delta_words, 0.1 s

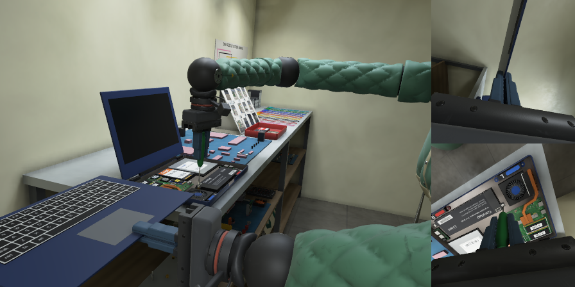R -27 233 846, 0 100 0, -60 0 -80, 17. L -98 255 456, -93 0 37, 0 -100 0, 3. Base. Camera 343, 1 23 97, 100 -6 0

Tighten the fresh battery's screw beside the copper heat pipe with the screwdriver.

R away 1 ccw 28 close 17 L up 1 tipleft 1 close 3 B500500500
